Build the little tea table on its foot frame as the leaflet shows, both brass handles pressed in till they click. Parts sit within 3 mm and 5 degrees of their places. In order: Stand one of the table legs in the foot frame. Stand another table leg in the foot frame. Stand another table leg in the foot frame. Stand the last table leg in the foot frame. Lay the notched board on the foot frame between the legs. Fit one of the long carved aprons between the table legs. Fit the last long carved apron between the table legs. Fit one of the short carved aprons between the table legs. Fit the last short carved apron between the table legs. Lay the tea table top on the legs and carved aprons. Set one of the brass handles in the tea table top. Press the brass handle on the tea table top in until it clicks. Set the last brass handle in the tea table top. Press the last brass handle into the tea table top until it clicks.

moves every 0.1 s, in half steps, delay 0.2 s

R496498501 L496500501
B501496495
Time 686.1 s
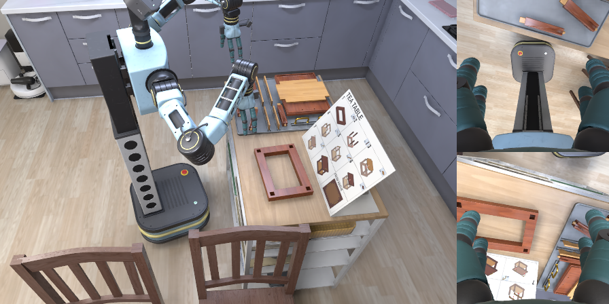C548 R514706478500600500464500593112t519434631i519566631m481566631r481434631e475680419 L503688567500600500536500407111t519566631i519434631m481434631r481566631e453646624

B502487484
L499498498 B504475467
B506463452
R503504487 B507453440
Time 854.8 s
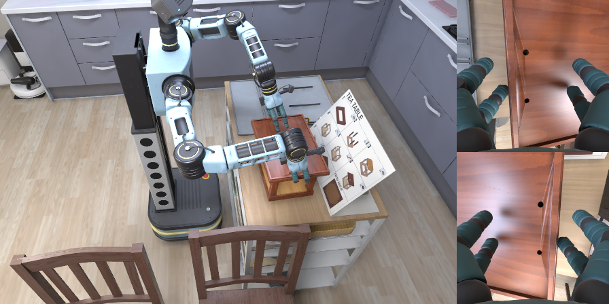C548 R561719429523593529517525405087t519448631i519551631m481539632r481448631e472678406 L550720491532593480515474404086t518551631i519449632m481462633r481551631e508661575

R461448479502508506500t500503501i500495501m500501499r500505501 L486462564499496504500t500489500i500510500m500499499r500489500
R434438476501512510500t500511501i500484501m500493499r500516501 L477458593500492506500m500496499
R404434480493512514500t500503500i500497500m500508499r500503500 L470462622500488508500t500489500i500510500m500495499r500489500
R378434493483510521500t500509500i500487500m500494500r500513500e444500490 L465466642501486510500t500489500i500510500m500495499r500489500
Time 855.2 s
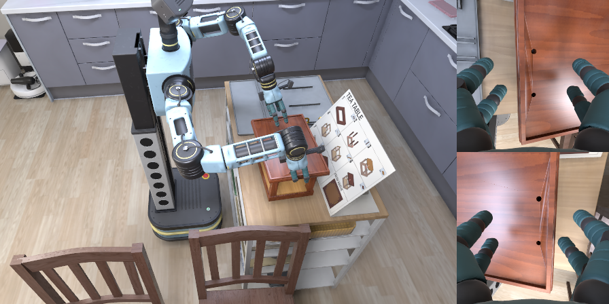C548 R559714427522593530515527405087t519448631i519551631m481540632r481448631e471677406 L549715496531593480516474405083t518550632i519450632m481459633r481550631e508658580

R370440508472504526500t500497499i500505499m500511499r500495499e455502493 L460472655501486512500t500489499i500511499r500489499
R377450520462498529500e478504495 L460478662501484512500t500489499i500511499r500489499
R403466524460494527500 L460482664503484512500t500488500i500512500r500488500
R431480522467492523500 L462488661503484512500t500488500i500512500r500488500
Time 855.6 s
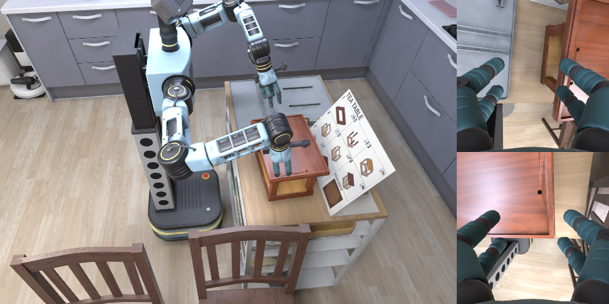C548 R541704424515597521507520402068t519457632i519541632m481539632r481459632e461677404 L544710518528594481524474406055t518534631i519463632m481455631r481536631e505653601

R459490517477492516500 L460492662504484514500t500489500i500512500r500488500
L460496662504482514500t500495500i500507500r500495500e421514622
R489498507 L458498662504482514500t500497500i500505500r500495500e410520615
R495498503 L458500662503482512500i500503499m500503500r500497499e402528607
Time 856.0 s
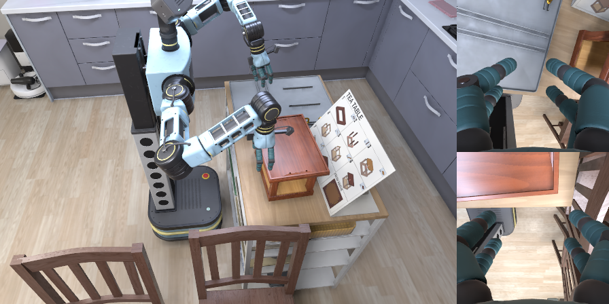C548 R527700427502600502509502400079t519452631i519548631m481548631r481452631e460677404 L538707544524596484534476409027t518520631i519476631m481454631r481523631e496653625

L458500662503484512500t500492497i500512496m500515500r500487496e397536595
L459500664505484511500t500499500i500502500m500510500r500498500
L459500664506484513500i500500501m500511500
L460500664505484511500i500497502m500512500
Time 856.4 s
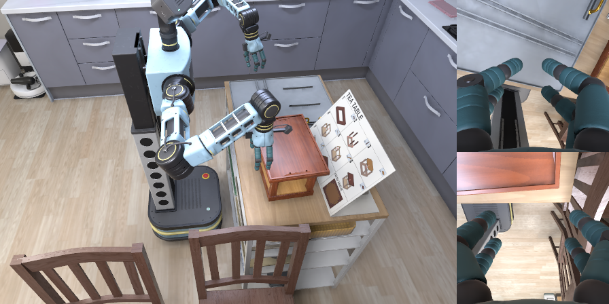C548 R526699428500600500510500401079t519452631i519548631m481548631r481452631e461677404 L531707571520597487544479413017t518516631i519483630m481457631r481517630e480658644

L460500662505482511500m500512500
L460500662505482511500t500501500m500513499
L458500662505482511500t500498499i500503499m500505499r500497499
L460502664505484511500t500491497i500515495m500513496r500485495
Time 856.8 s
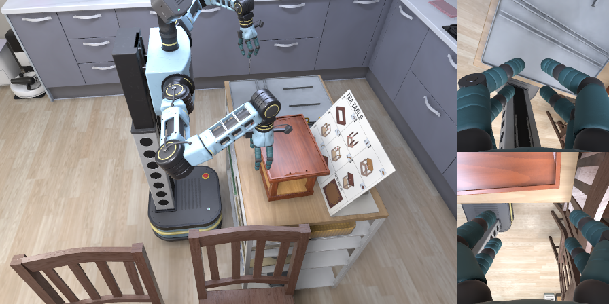C548 R526699428500600500510500401079t519452631i519548631m481548631r481452631e461677404 L525707598515598490553483417017t518516631i519483631m481472632r481516631e461666655

L460508662505484511500t500501500i500499500m500504500r500501500
L459518660505482511500t500503501i500496501m500503501
L460532655507482511500m500500502
L462546653507482511500i500496501
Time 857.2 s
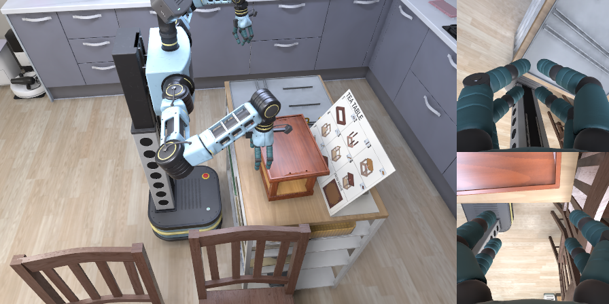C548 R526699428500600500510500401079t519452631i519548631m481548631r481452631e461677404 L518707625511599492562487422005t518512629i519491629m481483629r481509629e445675659

Re499500498 L461558651507484511500m500501500e458530497
L463566648506482509500
L465568640506484509500
L466564629508484508500
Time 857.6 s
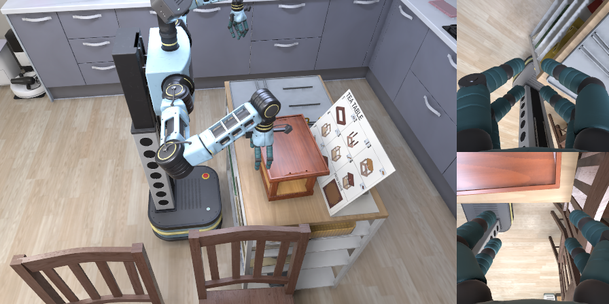C548 R526699428500600500511500401079t519452631i519548631m481548631r481452631e461677404 L512714651506600495570493429017t518517631i519483631m481482631r481517631e436680658

L472554605508488506500
L479538576505492505500
L486524547505494503500
hold
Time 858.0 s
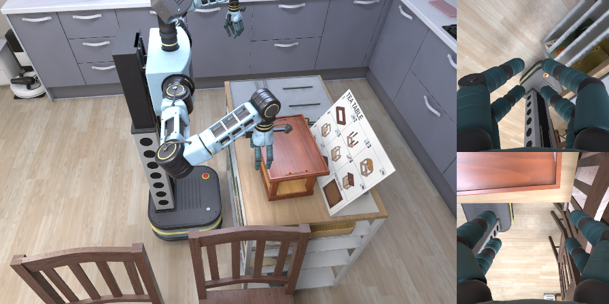C548 R526699428500600500511500401079t519452631i519548631m481548631r481452631e461677404 L507725672501600498576498435017t518517631i519483631m481483631r481517631e432682658

hold
hold
hold
L498498501
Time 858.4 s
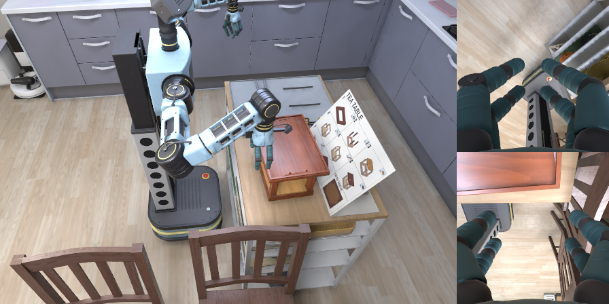C548 R526699428500600500510500401079t519452631i519548631m481548631r481452631e461677404 L505728678500600500578500437017t518517631i519483631m481483631r481517631e432682658

hold
R498500501 L499498502
hold
L501498502
R498500501
hold
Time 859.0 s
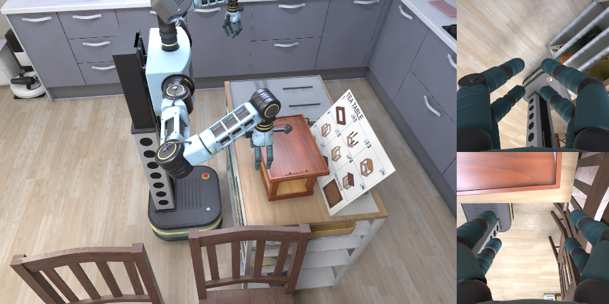C548 R526699428500600500511500401079t519452631i519548631m481548631r481452631e461677404 L505728679500600500578500437017t518517631i519483631m481483631r481517631e432682658

hold
B499499499
B495495491
B488487476
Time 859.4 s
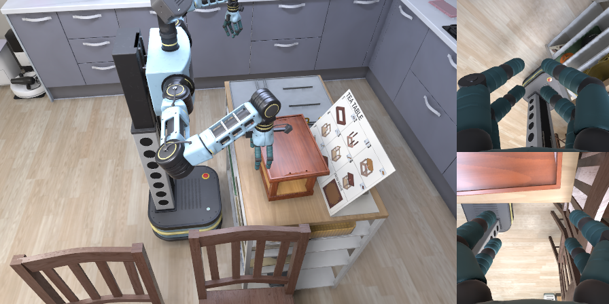C548 R526700428500600500511500401079t519452631i519548631m481548631r481452631e461677404 L506728679500600500578500437017t518517631i519483631m481483631r481517631e433682658

R495500495500500500500 L495496495 B478477459
B470469445
B464464436
B461462431
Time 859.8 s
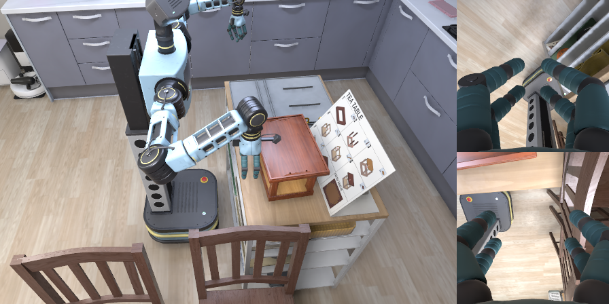C548 R512699415500600500502500400079t519452631i519548631m481548631r481452631e448677397 L513729666500600500572500431017t518517631i519483631m481483631r481517631e436682652

B461462431
B464465435
R501498504 B470470445
B478477459
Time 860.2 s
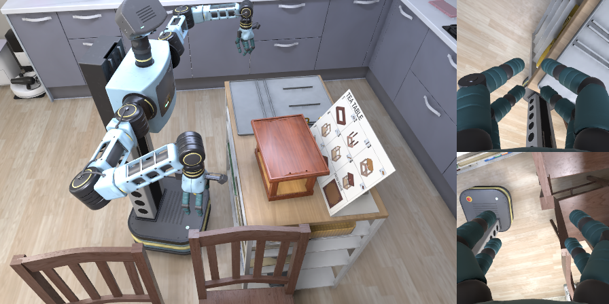C548 R472700382500600500482500402079t519452631i519548631m481548631r481452631e408677380 L522727629500600500557500418017t518517631i519483631m481483631r481517631e445682632

B487486476
B497495488
B508499487
B519497473
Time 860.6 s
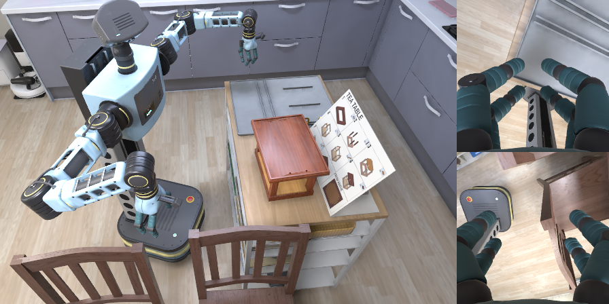C548 R448700369500600500472501404079t519452631i519548631m481548631r481452631e380676373 L524727609500600500548500412017t518517631i519483631m481483631r481517631e450682618

B530493455
B538489442
B543487434
B544487431
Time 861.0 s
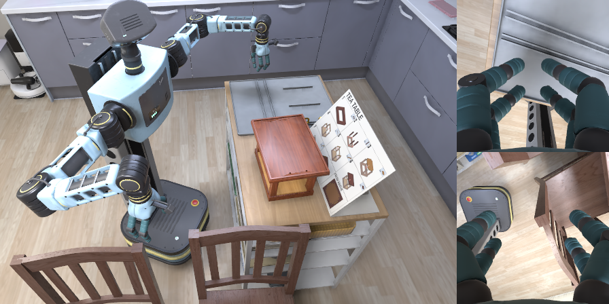C548 R444699363500600499463499407079t519452631i519548631m481548631r481452631e377676371 L543728594500600499539499408017t518517631i519483631m481483631r481517631e464682611

B543488432
B539489439
B532491449
B523494464
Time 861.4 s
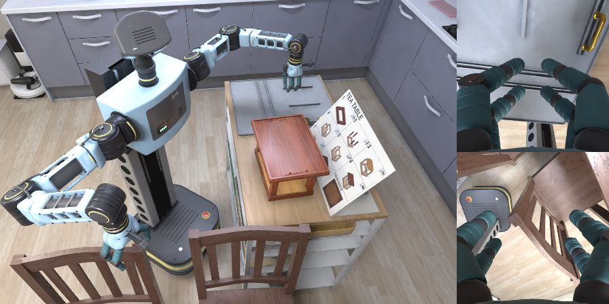C548 R433700345500600500445500416079t519452631i519548631m481548631r481452631e368676368 L575728552500600500520500402017t518517631i519483631m481483631r481517631e501682585

B512497481
hold
hold
hold
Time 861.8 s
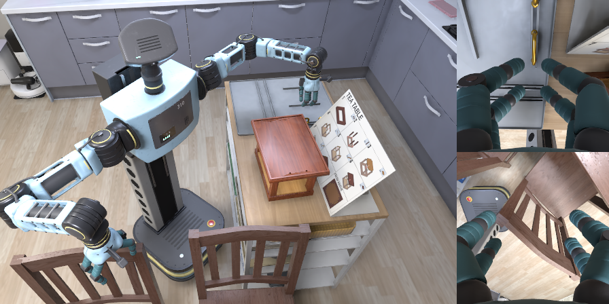C548 R426700337500600500438500422079t519452631i519548631m481548631r481452631e362677367 L586728531500600501511501401017t518517631i519483631m481483631r481517631e519682568

hold
hold
hold
hold
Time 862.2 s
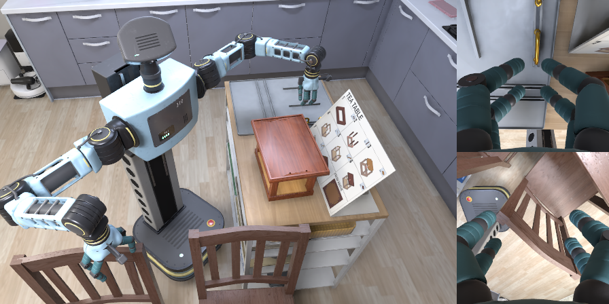C548 R425699339500600500438500422079t519452631i519548631m481548631r481452631e362676367 L586728532500600500512500401017t518517631i519483631m481483631r481517631e519682568

hold
hold
hold
L500502500
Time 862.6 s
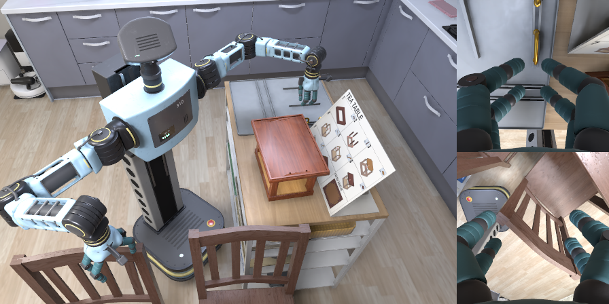C548 R425699338500600500438500422079t519452631i519548631m481548631r481452631e362676367 L586728532500600500512500401017t518517631i519483631m481483631r481517631e519682568

L499516498
L501538498
L503566495500502500500
L504586493
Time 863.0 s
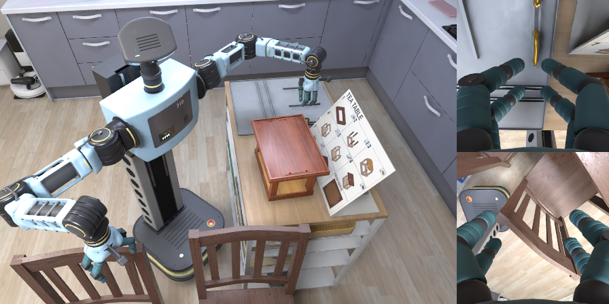C548 R425700338500600500438500422079t519452631i519548631m481548631r481452631e362676366 L586729532500600500512500401017t518517631i519483631m481483631r481517631e519682568

L504578493
L501558498
L500530500
hold
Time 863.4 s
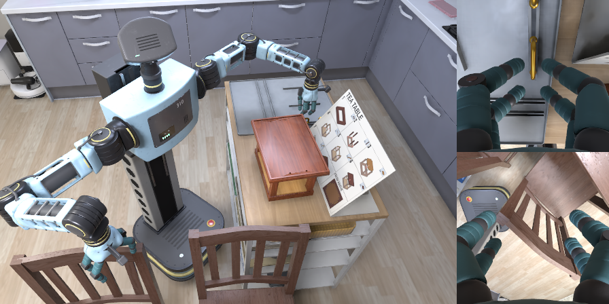C548 R426699338500600500438500422079t519452631i519548631m481548631r481452631e362676366 L587742531499600500511500401017t518517631i519483631m481483631r481517631e520682567

L498502501
hold
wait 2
L496506501
L496516501
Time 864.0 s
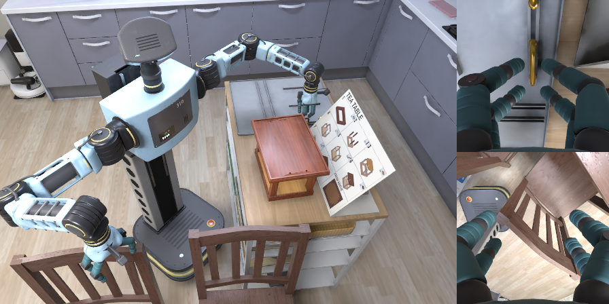C548 R425700338500600500438500422079t519452631i519548631m481548631r481452631e362676366 L587745530500600500511500401017t518517631i519483631m481483631r481517631e520682567

L496530501
L496538499t500496500i500505500m500505500r500496500
L496536501500502500500
L496526501t500495500m500505500
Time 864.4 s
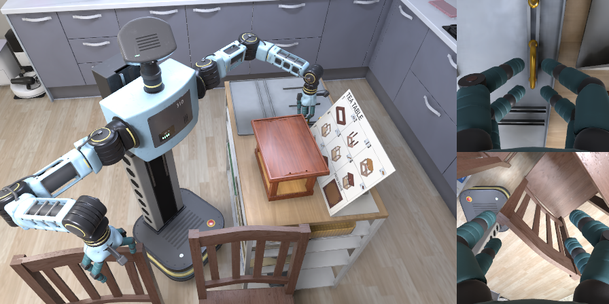C548 R425699338500600500438500422079t519452631i519548631m481548631r481452631e362676366 L587748531500600500511500401017t518517631i519483631m481483631r481517631e520682567

Lt500495500i500505500m500505500r500496500
Lt500496500i500505500m500505500r500496500
L498500501t500495500i500505500m500505500
Lt500501500i500499500m500501500r500499501
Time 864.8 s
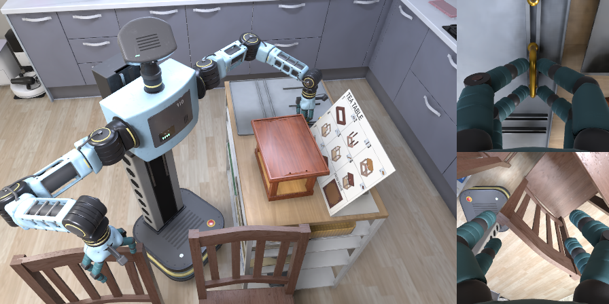C548 R425699338500600500438500422079t519452631i519548631m481548631r481452631e362676366 L586752531500600500510500400006t518511631i519489631m481489631r481513631e521682567

Lt500494497i500509496m500509496r500492497
Lt500488494i500518491m500518491r500484492
L498496501t500484491i500525486m500524486r500477487
L498490501t500485492m500523487
L498472499t500486493i500523487r500479489
L496450493
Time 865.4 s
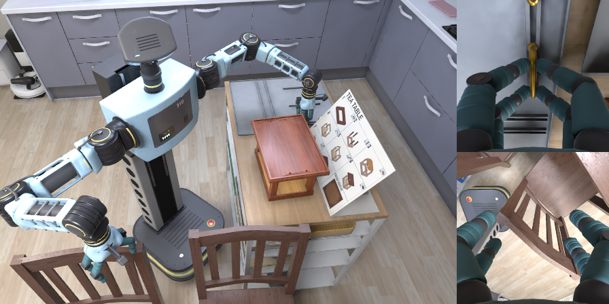C548 R426700338500600500438500422079t519452631i519548631m481548631r481452631e362676366 L586752530500600500510500400002t518509630i519490631m481491631r481510630e521682567

L493422483
L492394469500498500500
L488372456
L486358446500498500500
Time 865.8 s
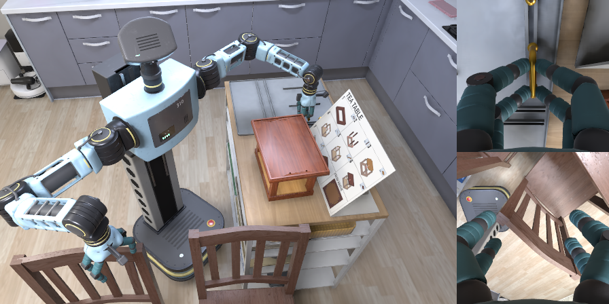C548 R425699338500600500438500422079t519452631i519548631m481548631r481452631e362676366 L586746529500600500510500400002t518509630i519491631m481491631r481510630e520682567

L482348441
L482344439500498500500
L480346433
L481356427501498502500
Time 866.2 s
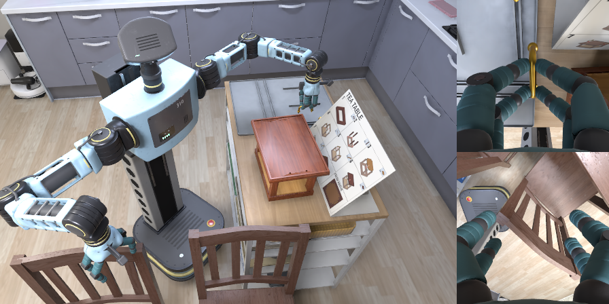C548 R425700338500600500438500422079t519452631i519548631m481548631r481452631e362676366 L584723521501600500511500401002t518509630i519491631m481491631r481510630e522680565

L477376413501498502500e547452442
L472404396e546448438
L467436376500498500500e542446433
L463466359
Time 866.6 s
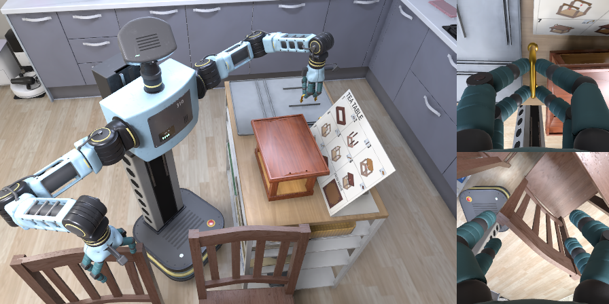C548 R425699338500600500438500422079t519452631i519548631m481548631r481452631e362676366 L582701511501600500512500401002t518509630i519491631m481491631r481510630e530674558

L459486345498496501500
L457494338
L457500336
L457504336498498501500
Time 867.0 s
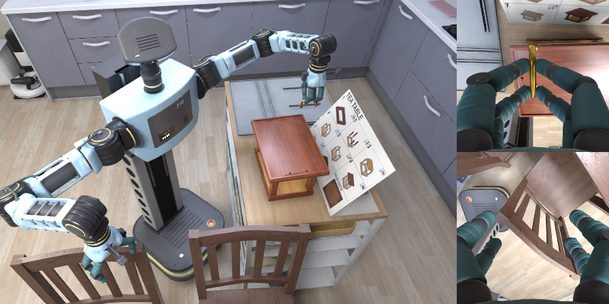C548 R425700338500600500438500422079t519452631i519548631m481548631r481452631e362677367 L576691487501600501513500401002t518509630i519491631m481491631r481510630e537665546

L458514340
L458526341498498501500e516478380
L458544350
L463558361498498499500
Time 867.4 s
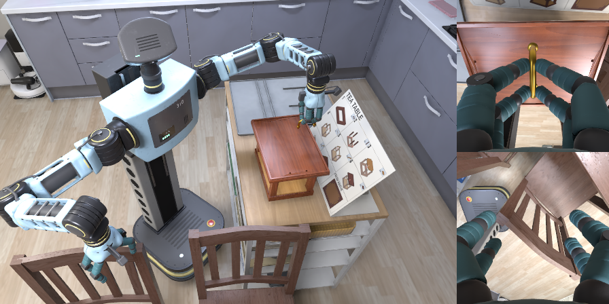C548 R425700338500600500438500422079t519452631i519548631m481548631r481452631e362677367 L569691459500600501515501401002t518509630i519491631m481491631r481510630e543660527

L469566384
L477564411
L483554443
L490540470
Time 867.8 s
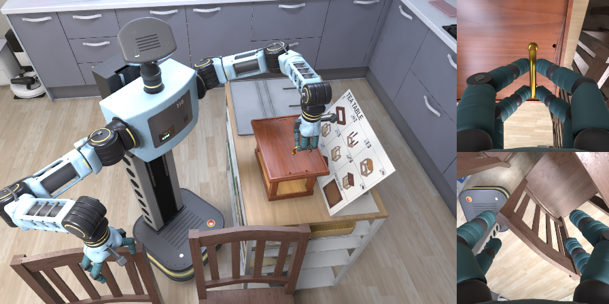C548 R425700338500600500438500422079t519452631i519548631m481548631r481452631e362676367 L563700435500600501516501401002t518509630i519491631m481491631r481510630e544659508

L497524488
hold
L501504502
L499500504498498501500t500487494r500479488
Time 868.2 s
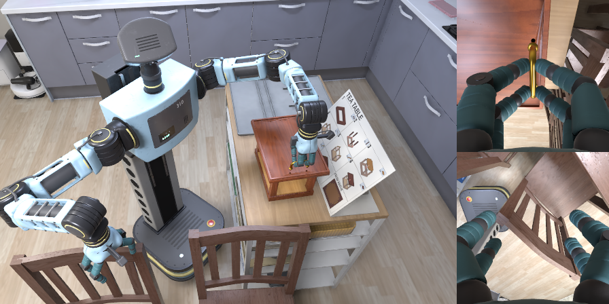C548 R425700338500600500438500422079t519452631i519548631m481548631r481452631e362676367 L561707427501600500516500401002t518509630i519491631m481491631r481510630e544661502

L499500504
hold
hold
L501502502500502500500
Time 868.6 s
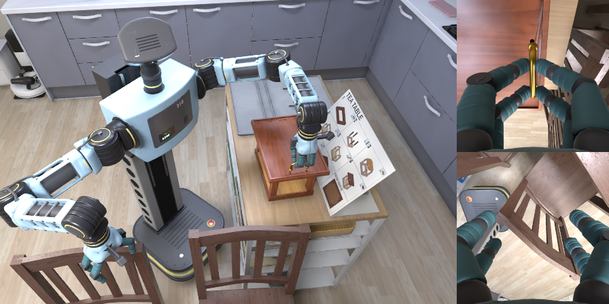C548 R425700338500600500438500422079t519452631i519548631m481548631r481452631e362676367 L561708427501600500517500401002t518509630i519491631m481491631r481510630e544662502

L501504504502502501500
L501510504
L502516506503502503500
L501518504
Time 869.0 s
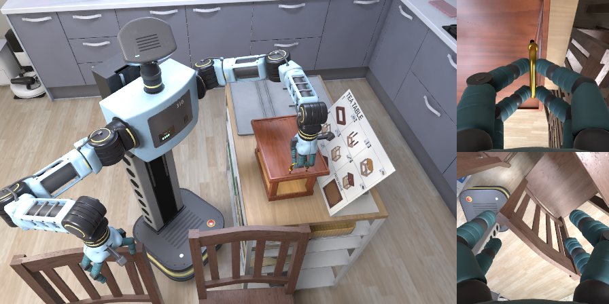C548 R425700338500600500438500422079t519452631i519548631m481548631r481452631e362676367 L561708427500600500516500401002t518509630i519491631m481491631r481510630e544662502

L501518504502502501500
L501516504
L499516504500502500500
L499514504
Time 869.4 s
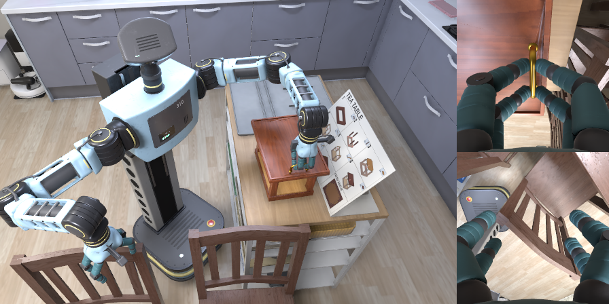C548 R425700338500600500438500422079t519452631i519548631m481548631r481452631e362676367 L561711427499600501515502401002t518509630i519491631m481491631r481510630e545663501

hold
hold
L499502502
hold
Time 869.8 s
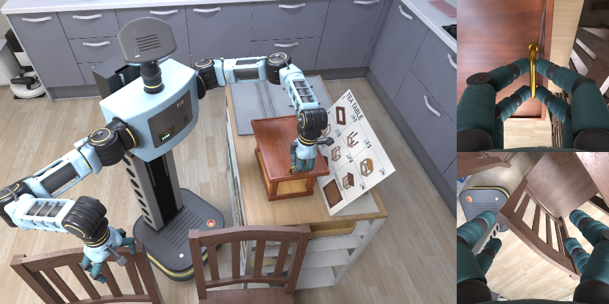C548 R425700338500600500438500422079t519452631i519548631m481548631r481452631e362676367 L562714428499600502514502401002t518509630i519491631m481491631r481510630e545664501

hold
Lt500494497i500512494m500512494r500489495
Lt500500501i500499500m500500501r500501500
Lt500502500i500498500m500498500r500502500
Lt500503500i500497500m500496500r500503500
Li500498500
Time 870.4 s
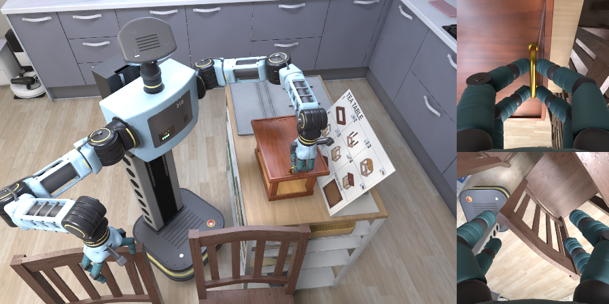C548 R425700338500600500438500422079t519452631i519548631m481548631r481452631e362676367 L561714428499600502514502401003t518510630i519490631m481491631r481511630e545664501

hold
Lt500501500i500498500m500497500
Lt500502500i500498500r500501500
L501494502t500502501r500501501
L501484502r500501501
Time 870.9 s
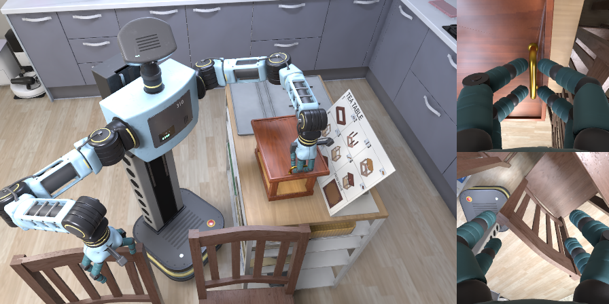C548 R425700338500600500438500422079t519452631i519548631m481548631r481452631e362676367 L561714427499600502514502401010t518513630i519487631m481486631r481513630e545664501

L499476502498500499500t500496501i500504500m500505500r500497501
L499472502t500495500m500505500r500495500
L499476504498500499500t500494500i500505500m500505500r500495500
L499484504498500499500t500494500i500505500m500505500r500494500
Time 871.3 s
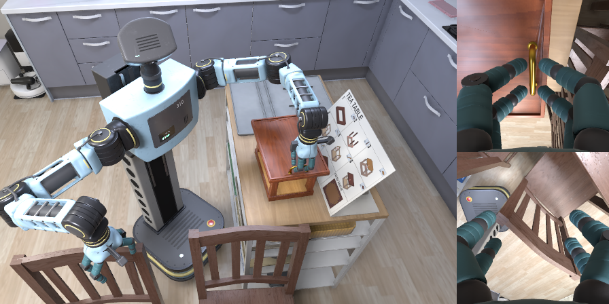C548 R425700338500600500438500422079t519452631i519548631m481548631r481452631e362676367 L561712427499600501514501401009t518513631i519487631m481487631r481513631e545664501

Lt500495500i500505500m500505500r500495500
L499500502t500496500i500505500m500505500r500495500
L499508502t500495498i500506497m500506497r500493497
L499514502t500481489i500527483m500527483r500473483
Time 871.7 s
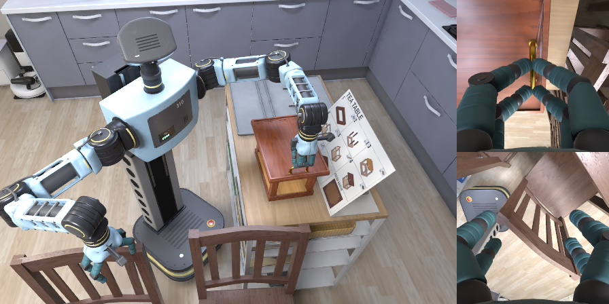C548 R425700338500600500438500422079t519452631i519548631m481548631r481452631e362676367 L561709427500600500514500401000t518506632i519492631m481493631r481507631e545663502

L501520502t500485492i500521488m500521488r500478488
L501522502t500492497i500511495m500511495r500489495
L501522504t500489495i500516492m500515492r500484492
L501524504t500485492i500522488m500522488r500478487
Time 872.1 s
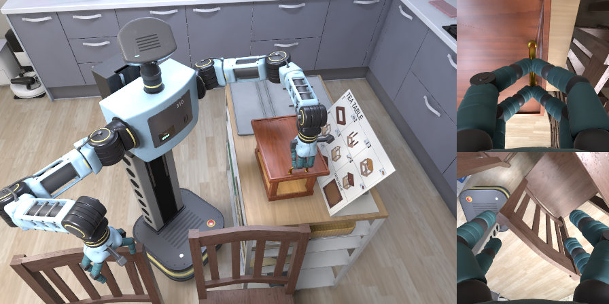C548 R425700338500600500438500422079t519452631i519548631m481548631r481452631e362676367 L561711427500600500514500401000t518504630i519494630m481495630r481505631e545663502

L501524504t500487493i500520489m500519489r500481489
L503524503i500521488m500520488r500480488
Lt500486492i500522487m500522487r500478487
Lt500486493i500522488m500521488r500479488
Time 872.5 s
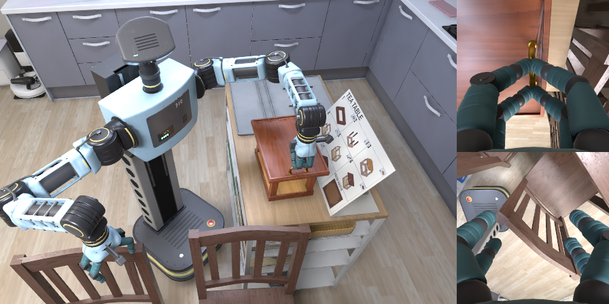C548 R425700338500600500438500422079t519452631i519548631m481548631r481452631e362676367 L561712427501600499514499401000t518503630i519494630m481495630r481504630e545664502

Lt500490495i500516492m500516492r500484492
Lt500489495i500518491m500517491r500483491
Lt500488494i500519490m500519490r500481490
L501516504m500519490
L501510504t500492497i500512494m500513494r500487494
L502494506
L501476510t500491496i500514493m500513493r500486493
L496454526t500490495i500516492m500515492r500484492
